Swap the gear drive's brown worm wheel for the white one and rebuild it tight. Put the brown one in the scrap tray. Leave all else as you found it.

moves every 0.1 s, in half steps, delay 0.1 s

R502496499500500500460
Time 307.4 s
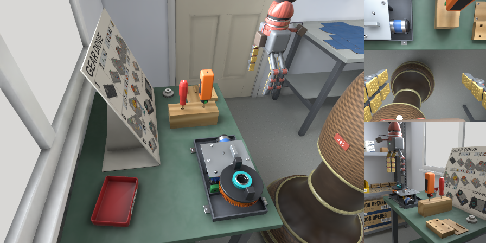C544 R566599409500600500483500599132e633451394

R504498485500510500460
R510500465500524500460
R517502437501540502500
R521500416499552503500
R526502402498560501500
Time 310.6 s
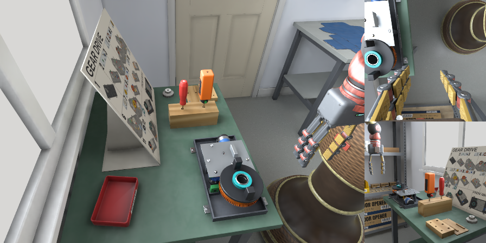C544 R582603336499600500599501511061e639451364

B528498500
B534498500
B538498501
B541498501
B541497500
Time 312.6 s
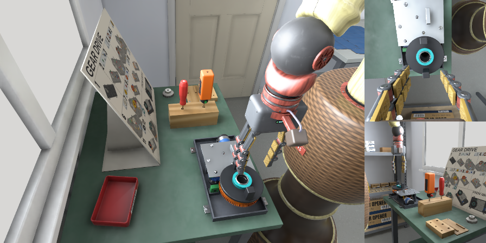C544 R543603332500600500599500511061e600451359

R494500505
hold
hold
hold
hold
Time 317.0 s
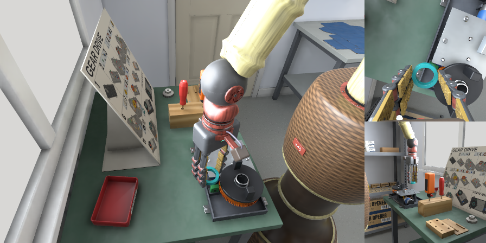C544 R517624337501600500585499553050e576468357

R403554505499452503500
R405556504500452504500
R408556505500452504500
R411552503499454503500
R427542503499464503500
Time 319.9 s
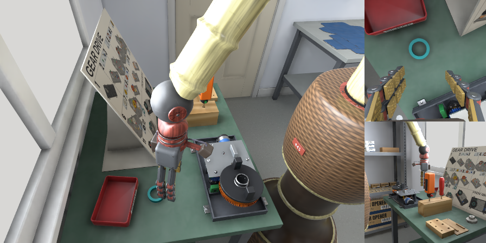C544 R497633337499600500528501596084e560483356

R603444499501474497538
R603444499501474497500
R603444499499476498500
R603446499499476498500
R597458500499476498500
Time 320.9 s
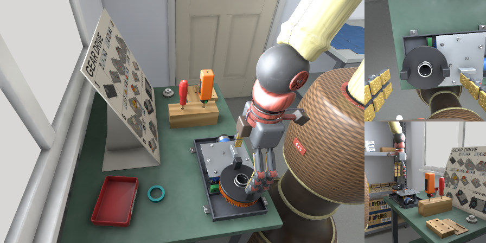C544 R542616336499600500489500599127e592457358

hold
hold
R502510504500498500500
R502526504500496500500
R501538502500496500500
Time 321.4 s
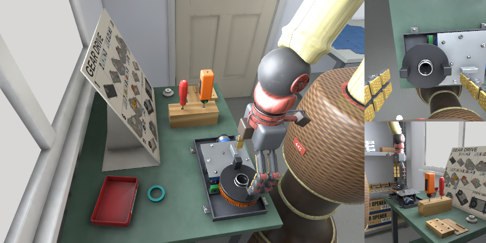C544 R543618336500600500488500599127e592458358

R501538502500496500500
R503532501
R503524501498500501476
R503512503
R502504504
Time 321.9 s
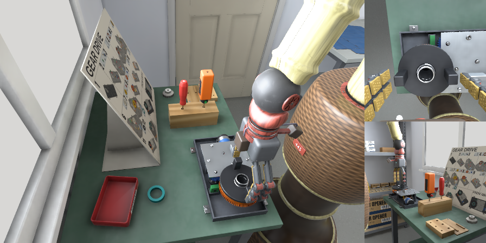C544 R543627336500600500486500599127e586464355

hold
hold
hold
hold
hold
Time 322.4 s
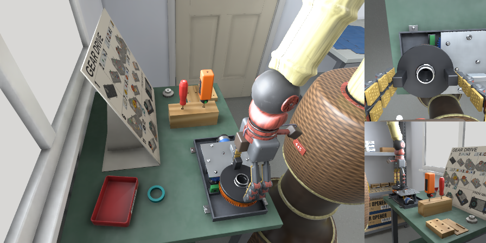C544 R543627336500600499486501599112e585464355

hold
hold
hold
R501476502
R501454502
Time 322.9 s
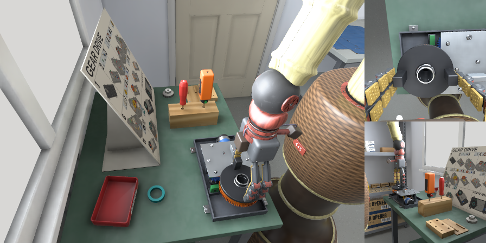C544 R543627336500600499486501599111e585464355

R497440503
R491444509
R474462514
R453480522
R431496532
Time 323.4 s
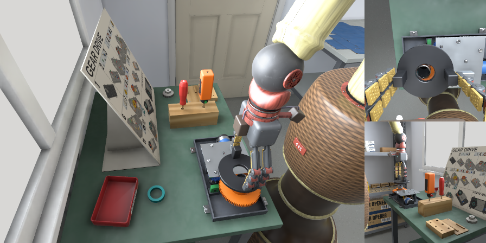C544 R539616338500600499486501599111e591458359

R410500539501502502500
R404508544
R404514544501502502500
R405522543501502502500
R408526540
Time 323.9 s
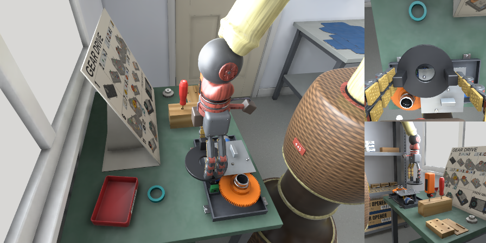C544 R516618348501600499487501599111e578464363

R425538534501502502500
R443546528
R466560518
R483568510
R497568503
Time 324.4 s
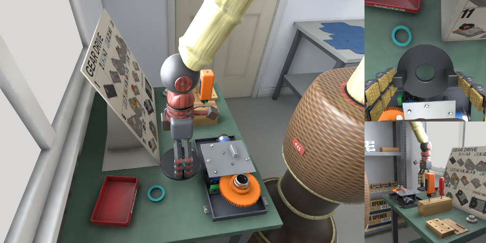C544 R500631355501600500489501599111e563477366

R500558500
R504542500
R504530500
R503518501
R503514501500500500510
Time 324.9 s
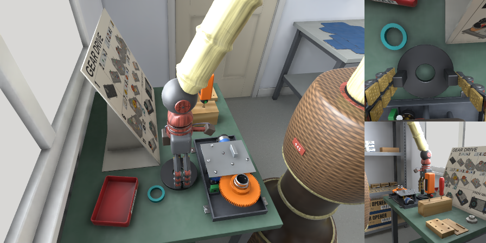C544 R499644355500600500489500599111e557487365

hold
hold
hold
R501496502
hold
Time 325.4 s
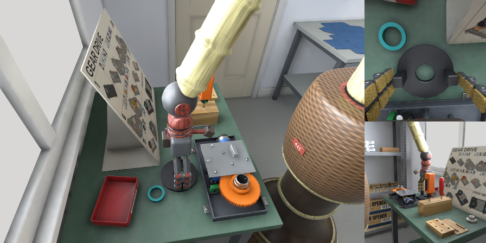C544 R499646355501600500489500599120e556489365

hold
hold
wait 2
R503470501
R501444502501502502460
R500418504499504503460
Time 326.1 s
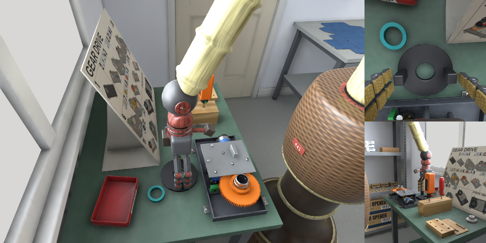C544 R499642355500600500489500599121e557487365

R504416509500510500460
R508424523499528498500
R511438539499550498460
R515448552499566498462
R515450557500572500500
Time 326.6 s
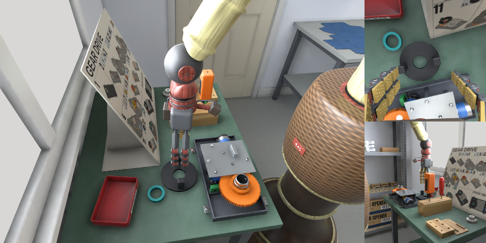C544 R501624360500600500514501599097e566474369

R519452557501574497500
R519452557501574497500
R518454558500574500500
R518454558500574500500
R519452557500576500500
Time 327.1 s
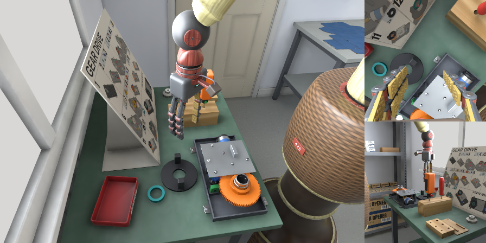C544 R505613375499600499572501569072e574465377

R517452556501576497500
R519452555501574497500
R517452556502574499500
R519452557500576500500
R519452557500576500500
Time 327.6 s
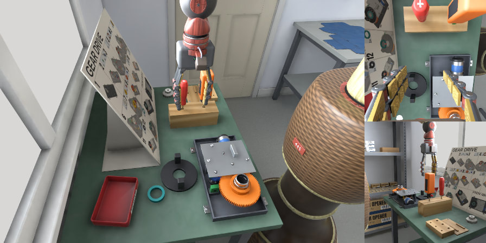C544 R510601389500600500600500508072e583458383

R517452556502574499500
R517454556501574497500
R519456555499574498500
R519460555500574500500
R519468555502574499500
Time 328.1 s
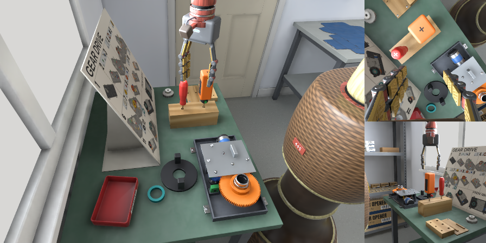C544 R514590404500600499583500444072e591453389

R519480555502576499500
R519492555502576499500
R518500553500574500500
R515508548500566500500
R514512540502554499500
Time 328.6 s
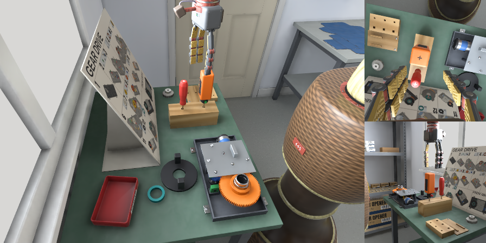C544 R518587418500600499531499405072e595451394

R510508522502530499500
hold
hold
R503496497500500500500
hold
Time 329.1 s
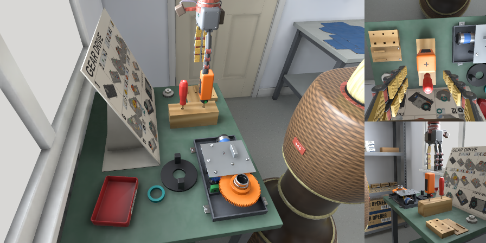C544 R520589422500600500512500401072e595452396

hold
hold
hold
R503496497
hold
R503498497
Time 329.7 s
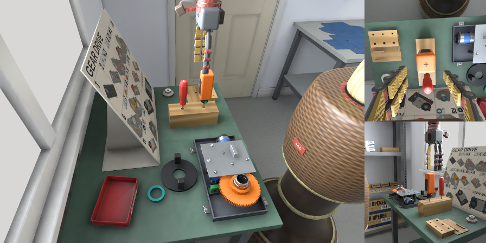C544 R520589422500600499512499401072e595452396

hold
hold
hold
R504520498
R504546498
R503578497502498499500
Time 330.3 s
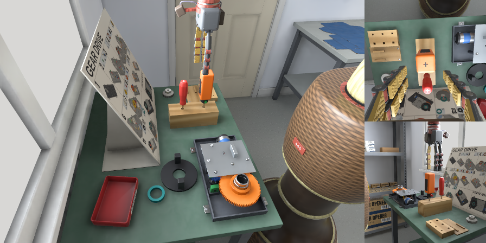C544 R520590422500600499512500401072e594452396

R501596497
R504606498
R504602500e437552522
R504584500e447546518
R504562498499500503472e459538512
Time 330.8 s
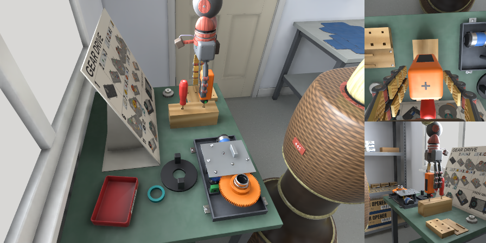C544 R520615422501600500513500401072e580463401

R503532497e478526506
R504510498e489512501
Re495504498
hold
hold
